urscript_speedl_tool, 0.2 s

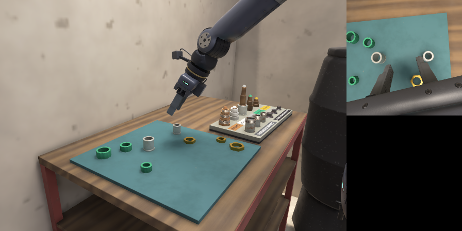R 5 227 735, -46 87 18, 36 0 93, 49. Base. Camera 1168, 0 32 95, 100 0 0

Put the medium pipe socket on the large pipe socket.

speedl(in_tool([0.064, -0.193, 0.105, 0.08, 0.00, -0.16]), a=5)
rq_move(141)
set_base([0.000, 0.000, 0.00])
